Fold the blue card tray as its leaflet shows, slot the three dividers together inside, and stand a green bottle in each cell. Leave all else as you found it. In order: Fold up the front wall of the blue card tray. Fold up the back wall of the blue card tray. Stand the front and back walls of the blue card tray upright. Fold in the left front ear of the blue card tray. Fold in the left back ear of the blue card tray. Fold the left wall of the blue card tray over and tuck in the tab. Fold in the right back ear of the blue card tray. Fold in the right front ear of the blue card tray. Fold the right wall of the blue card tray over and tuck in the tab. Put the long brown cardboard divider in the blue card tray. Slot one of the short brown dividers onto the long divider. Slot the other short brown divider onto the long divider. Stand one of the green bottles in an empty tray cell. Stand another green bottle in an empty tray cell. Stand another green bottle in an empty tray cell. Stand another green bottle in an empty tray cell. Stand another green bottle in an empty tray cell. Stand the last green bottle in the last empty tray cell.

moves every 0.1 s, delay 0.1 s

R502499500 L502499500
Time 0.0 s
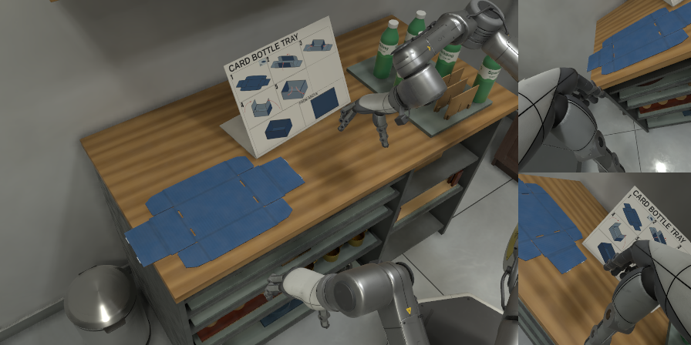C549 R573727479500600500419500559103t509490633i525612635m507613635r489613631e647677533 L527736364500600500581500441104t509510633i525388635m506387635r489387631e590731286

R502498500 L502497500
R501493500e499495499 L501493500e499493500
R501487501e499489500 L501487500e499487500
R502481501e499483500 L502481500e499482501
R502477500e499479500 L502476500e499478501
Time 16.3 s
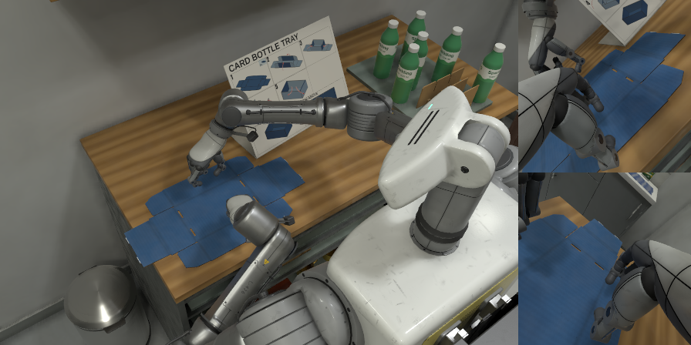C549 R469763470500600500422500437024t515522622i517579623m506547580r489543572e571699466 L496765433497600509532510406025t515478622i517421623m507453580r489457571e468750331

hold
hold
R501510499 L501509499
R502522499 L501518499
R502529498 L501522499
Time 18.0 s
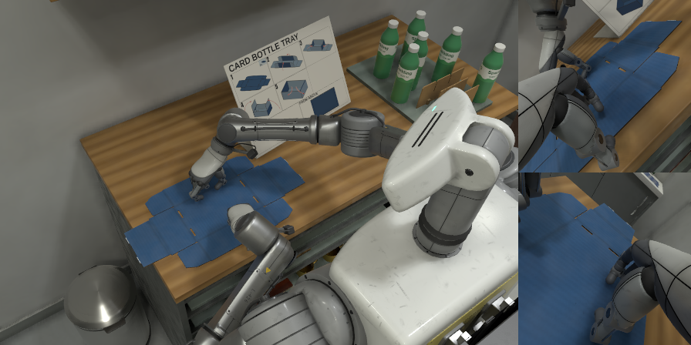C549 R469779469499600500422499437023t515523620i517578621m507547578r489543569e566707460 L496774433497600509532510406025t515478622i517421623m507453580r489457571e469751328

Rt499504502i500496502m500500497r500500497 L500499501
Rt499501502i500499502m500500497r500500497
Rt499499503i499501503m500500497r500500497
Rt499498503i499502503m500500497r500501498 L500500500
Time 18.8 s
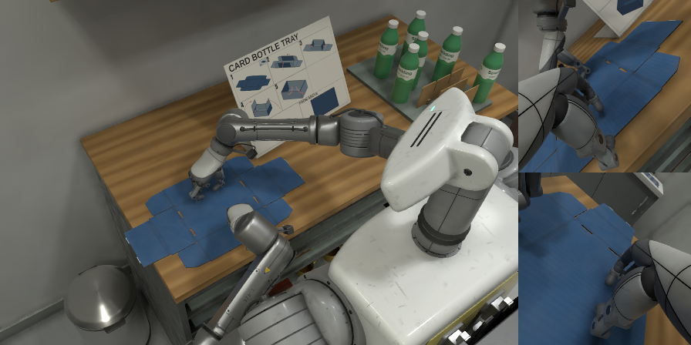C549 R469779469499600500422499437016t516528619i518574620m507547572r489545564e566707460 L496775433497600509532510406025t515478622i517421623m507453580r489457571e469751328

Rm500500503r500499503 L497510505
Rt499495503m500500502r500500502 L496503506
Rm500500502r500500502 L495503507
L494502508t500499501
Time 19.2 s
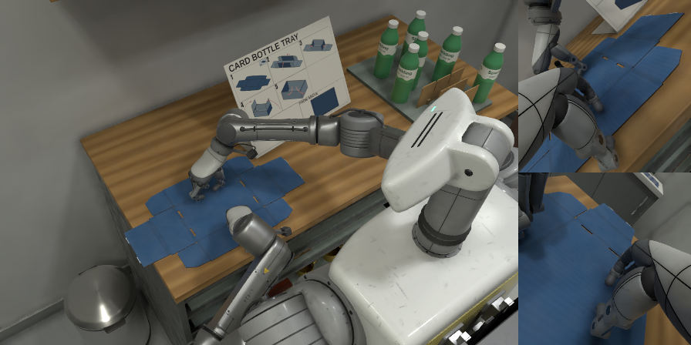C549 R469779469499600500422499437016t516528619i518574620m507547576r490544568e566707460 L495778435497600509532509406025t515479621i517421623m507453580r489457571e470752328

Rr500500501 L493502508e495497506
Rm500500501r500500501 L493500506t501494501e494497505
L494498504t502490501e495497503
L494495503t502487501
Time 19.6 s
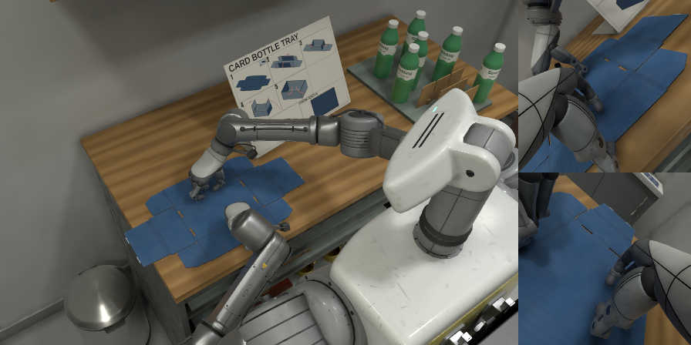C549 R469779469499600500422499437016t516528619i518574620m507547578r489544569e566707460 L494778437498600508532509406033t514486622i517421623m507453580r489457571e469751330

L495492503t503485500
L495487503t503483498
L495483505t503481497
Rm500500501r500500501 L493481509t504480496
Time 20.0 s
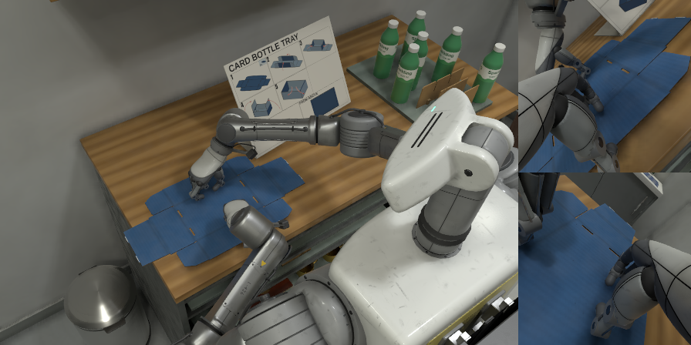C549 R469779470499600500422499438016t516528619i518574620m507547578r489544570e566707460 L493775437497600509532509406034t513487625i517421623m507453580r489457571e468750331

L491479512t504478495
Ri499504503 L494484508t504476495
L501496496t505474494
L508504488t505475494
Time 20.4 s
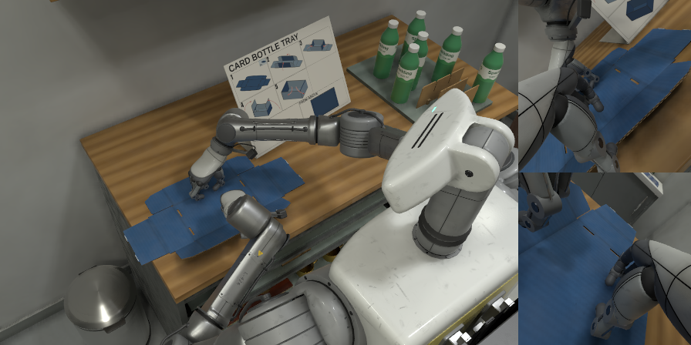C549 R469779470499600500422499438017t516527620i518574620m507547579r489544570e566707460 L492768439497600509532509406032t514486624i517421623m507453580r489457571e466748335

L510504486t504479494
L509501488500500500500t499505501
Lt497514504
Lt497515504
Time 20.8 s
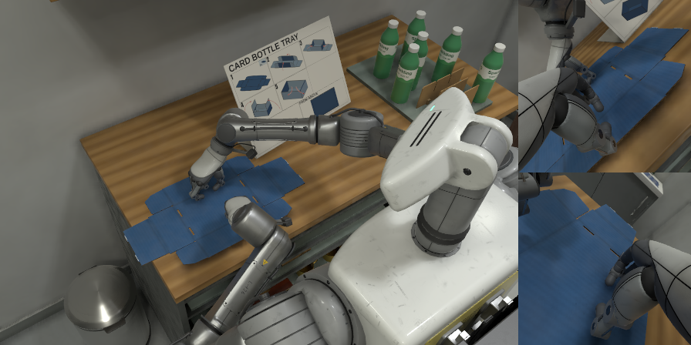C549 R469779470499600500422499437017t516527619i518574620m507547579r489544570e566707460 L495769434497600509532510406009t518463618i517421623m507453580r489457571e468750331

hold
hold
L499517500502501501500e497500492
L497530501503502501500
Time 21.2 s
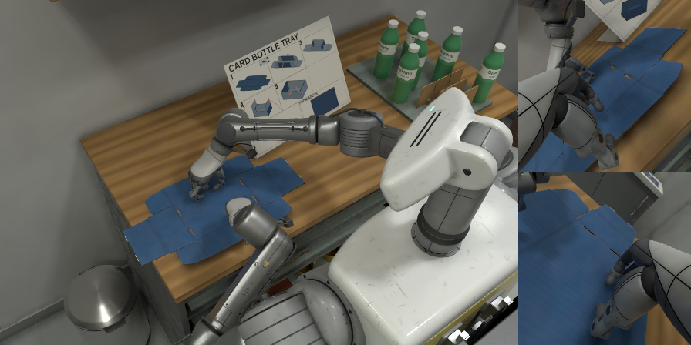C549 R469779470499600500422499437017t516527619i518574620m507547579r489544570e566707460 L495769434497600509532510406024t515477622i517421623m507453580r489457571e468750331

L494524506
L492508512501501500500
L492492514501503500500
L493482514501506500500
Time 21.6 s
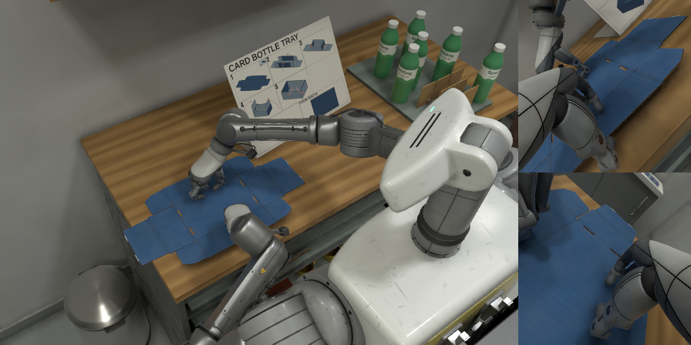C549 R469779470499600500422500437017t516527620i518574620m507547579r489544570e566707460 L494777436496599512530512405026t515480622i517421623m507453580r489457571e468751328

L494478514500511500500t501495500
L495478513500516500500t501495500
L495481515500518500500t501494499
L494484517500519500500t501493499
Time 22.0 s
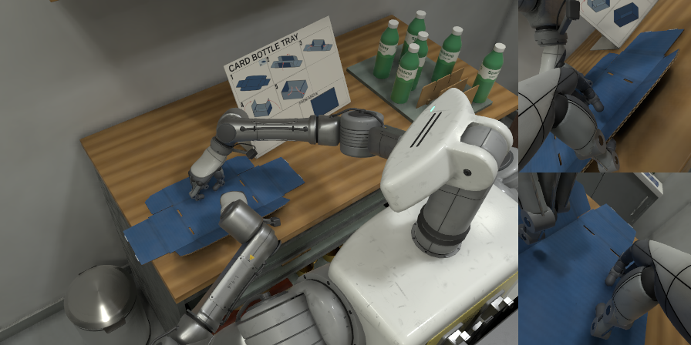C549 R469779470499600500422499437017t516527619i518574620m507547579r489544570e566707460 L491770441498599512516513402028t514481623i517421623m507453580r489457571e460745333

L493487518500519500500t501493499
L493490519500519499500t501493499
L493494519500519499500t501493499
L494496516500518499500t501492498e477471515
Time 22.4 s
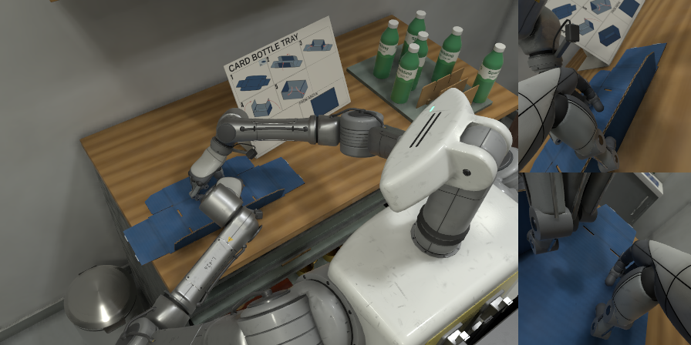C549 R469779470499600500422499437017t516527619i518574620m507547579r489544570e566707460 L488765448501599513490513401027t515480623i517421623m507453580r489457571e449735339

L503497499500511499500e485483503
L513497481
L519501470500501500500
L520502470
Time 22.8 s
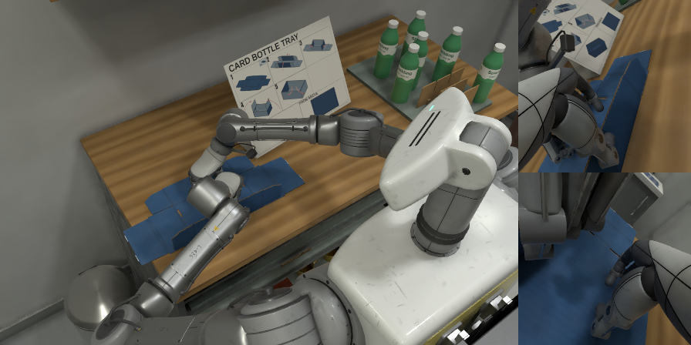C549 R469779470499600500422499437017t516527619i518574620m507547579r489544570e567707460 L489764448503599512474513404021t516474621i517421623m507453580r489457571e443729339

L513492481t500499500
L506480493t500502501
L501482500t499504501
Lt499505501
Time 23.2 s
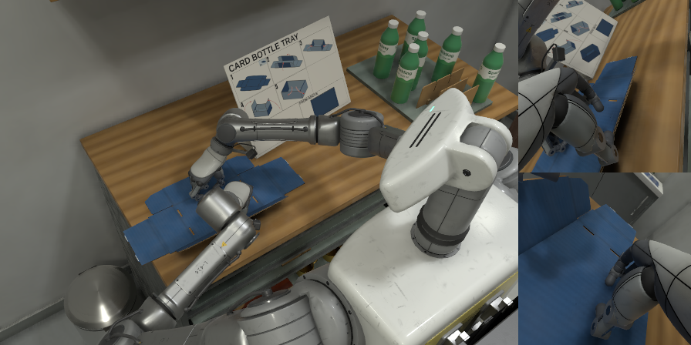C549 R469779470499600500422499438017t516527619i518574620m507547579r489544570e566707460 L495762440503599513473513404019t516473621i517421623m507453580r489457571e443730335

hold
hold
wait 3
L501500501
hold
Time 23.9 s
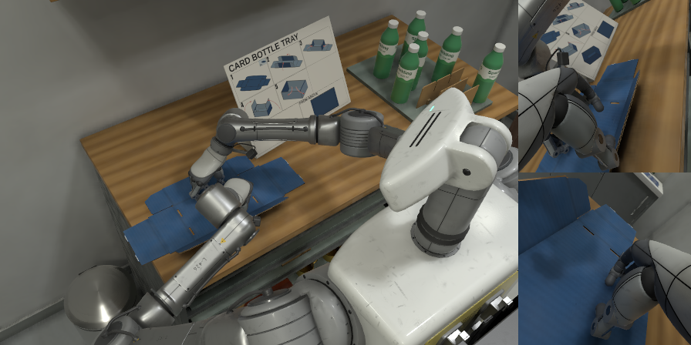C549 R469779470499600500422499437017t516527619i518574620m507547579r489544570e566707460 L495759440503599512473513404024t515478622i517421623m507453580r489457571e443729335

hold
hold
R503499499 L489501502498507501500
R502488500500501500500e504493506 L476502505496514502500
R499483502500505500500 L468502507495518502500
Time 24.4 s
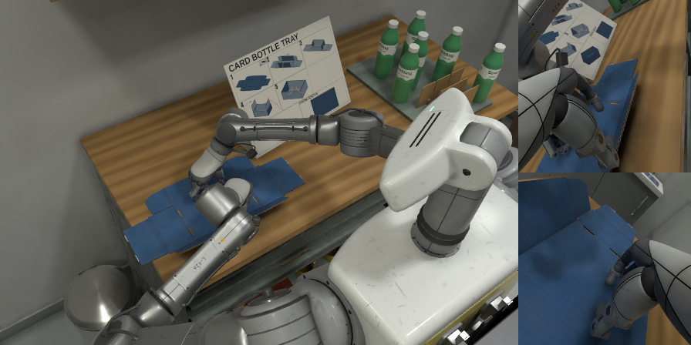C549 R469778469500600500422500437019t516526621i518575621m507547579r489544570e567707460 L494759440503599511470512405024t515478622i517421623m507453580r489457571e441728336

R497484503500509500500i500502500m500500501r500500501 L469503506495519502500
R497489505500514499500t500499500i500501500 L472511505496518502500
R497494506500518499500 L475521506496515502500
R496497507500520499500 L479530507497513501500
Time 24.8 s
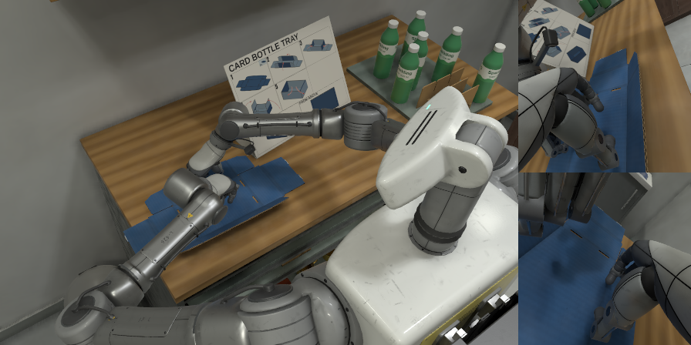C549 R468773471501600500415501448024t515523622i517579623m507547580r489544571e570704463 L481762443502600504446504416025t515478622i517421623m507453580r489457571e431712340

R495499508500520499500 L484535508498512501500
R495499508500519498500 L490531505499508501500
R495499507500519498500 L496525502
R495498507501520498500 L500521499
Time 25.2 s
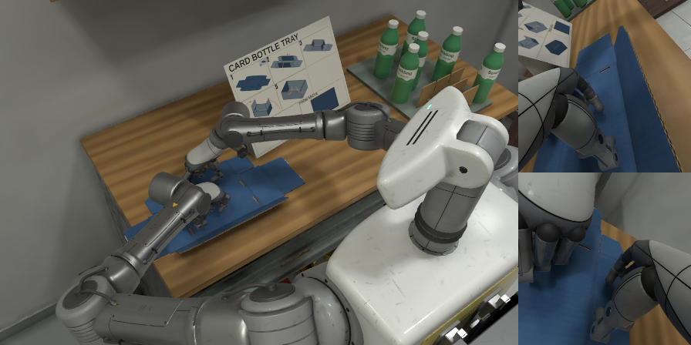C549 R465773475503600499404503474024t515522622i517579623m507547580r489544571e571705464 L473776446501600500433500426025t515478622i517421623m507453580r489457571e432710345

R496498507501520499500 L502519498
R496500508501520499500 L501519497i500499502
R495502510500520498500 L501519497t500497502i500500502
R493502510500520498500 Lt500494502i500503502m500500498r500500498
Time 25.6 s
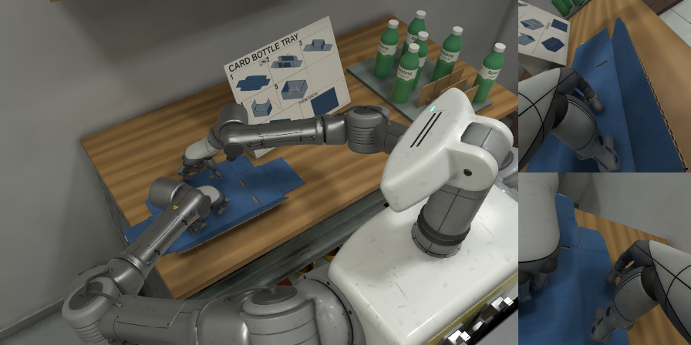C549 R463772478505600498400505502024t515522622i517579623m507547580r489544571e570706463 L473779446500600501433501426025t515479620i517422621m507453580r489457571e433711346

R493501510500520498500 Lt501490501i501507501m500500496r500500497
R494500510501519498500e489501494 Lt501489501r500500497
R495500510501519498500e488499494 Lt501490501m500500497r500500497
R495500509501520498500 Lt500491501m500500497r500500497
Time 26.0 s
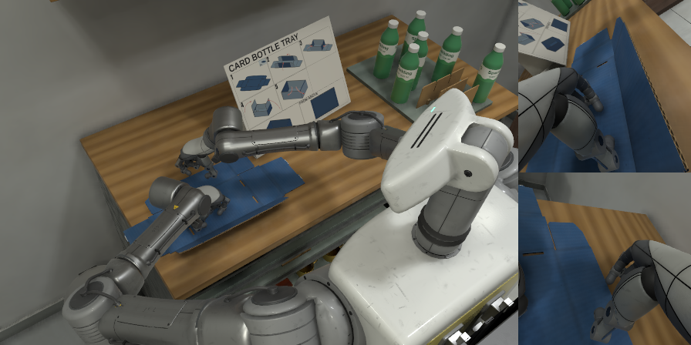C549 R461772481508600495405509530024t515522622i517579623m507547580r489544571e567708460 L473779447500600501433501426024t515478620i517423621m507453577r489457569e433712346

R495501508500519498500 Lt500495501m500500497r500500497
R495505505500515499500 Lt500497502i500502502m500500497r500500497
R497509505501510499500 Lt500499502i500501502m500500497r500499497
R499508503 Lt499500503i499500503m500500497
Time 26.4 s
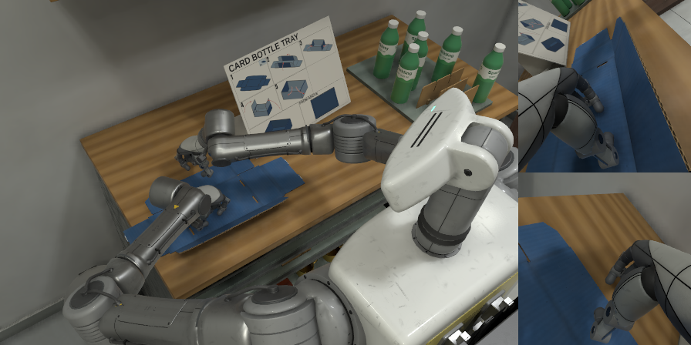C549 R459773485509599493417511554024t515522622i517579623m507547580r489544571e562708456 L473779447501600501433501426020t516475619i518424620m507453573r489457565e433712347

Li499499503m500500499r500499499
R500501500500500500500 Lt499501503m500500502r500499501
R500500500 Li499498503m500500503r500500503
R500501500 Lt499502503m500500504
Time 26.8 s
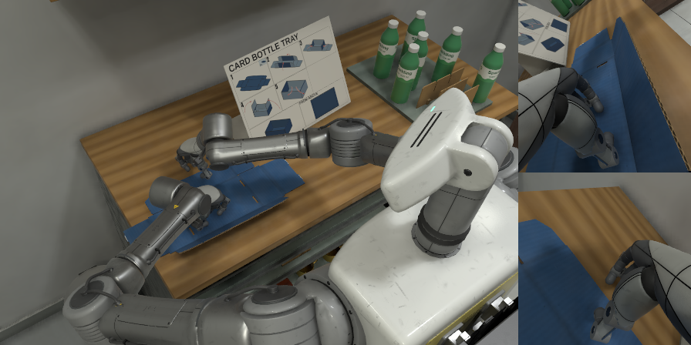C549 R458775485509599494419511557024t515522622i517579623m507547580r489544571e560709455 L473779447500600501433501426020t516475619i518424620m507453571r489455563e433711347

R500508499 Lm500500503r500501503
R500514498 Lm500500503
R501512496499500499500 Lr500500502
R503505495
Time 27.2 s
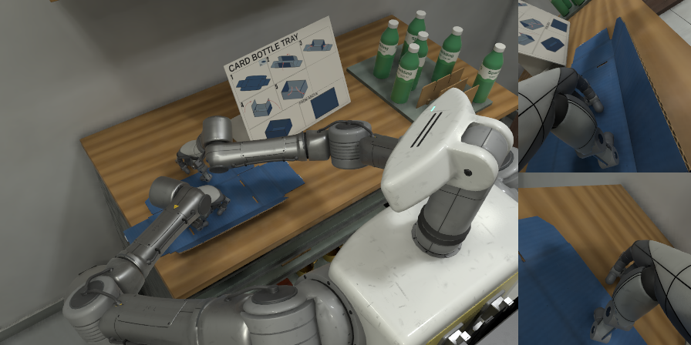C549 R458778485509599493419511557024t515522622i517579623m507547580r489544571e559710453 L473779447500600501433501426020t516474619i518424620m507453576r489456567e433711347

R505503493
R506502493500500500500i500500502
R506502493i500500502
R506502492
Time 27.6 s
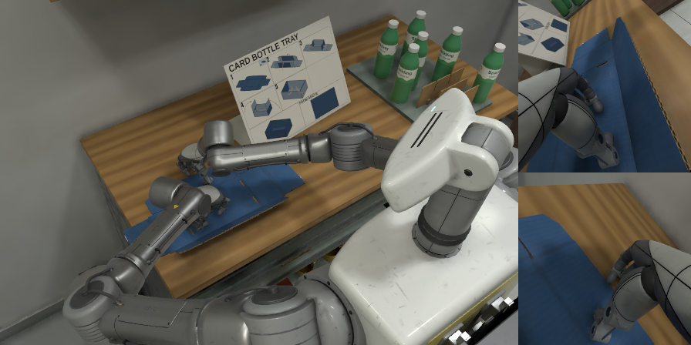C549 R459778483509599494419511558026t515522622i517581623m507547580r489544571e561712454 L473779447500600501433501426020t516474619i518424620m507453577r489456568e433711347

R504500494i501495500
R502498496i501492500
R501495497i502489499
R502491496i502487498
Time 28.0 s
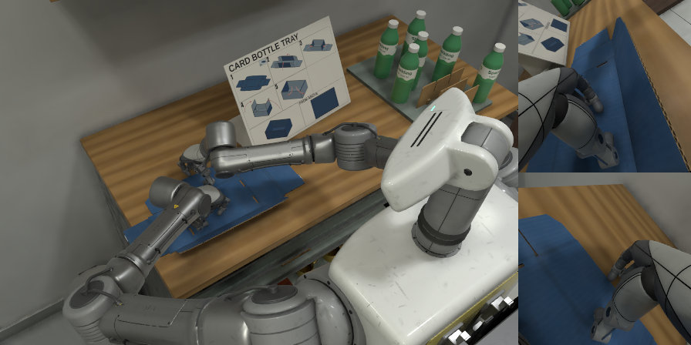C549 R460777481509599494419511558029t515522622i515588625m507547580r489544571e564713455 L473779447500600501433501426020t516475619i518424620m507453577r489456568e433711347

R503486495i502485497
R504483493i503483496 Lm500500501
R506482490i503481495 Lr500501501
R506484489i504479494
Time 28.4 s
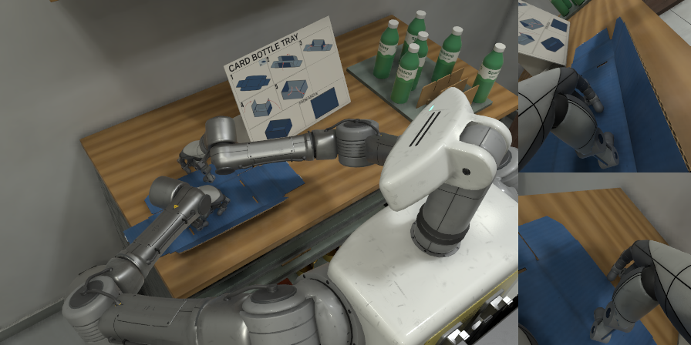C549 R461772480509599494419511558029t515522622i515589626m507547580r489544571e565711457 L473779447501600501433501426020t516475619i518424620m507453577r489456568e433711346

R500493498i504477493
R493503509i504476493
R490506515i504479493e483490495
R492504514i503484495e485490496
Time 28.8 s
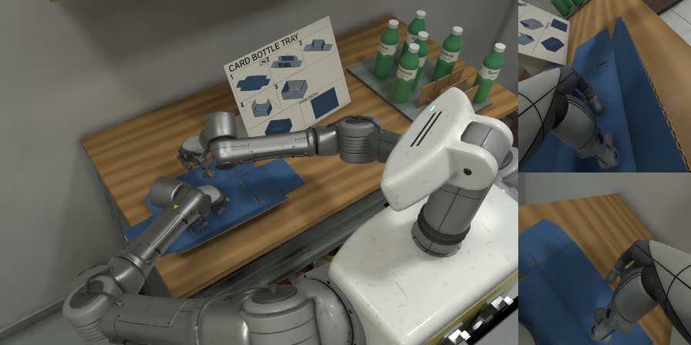C549 R461767480509599494419511558026t515522622i516582623m507547580r489544571e564710457 L473779447500600501433501426020t516475619i518424620m507453577r489457569e433711346

R495500510i499504502
Ri497513505
Ri497514505
Lr500499499
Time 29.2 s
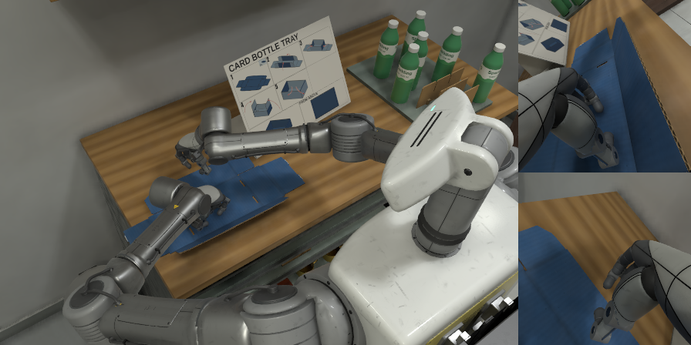C549 R458769484510599493419512557021t515522622i518571621m507547580r489544571e561707456 L473779447500600501433501426020t516474619i518424620m507453578r489457569e433711347

Lm500500499
hold
R500501501
R499502502
hold
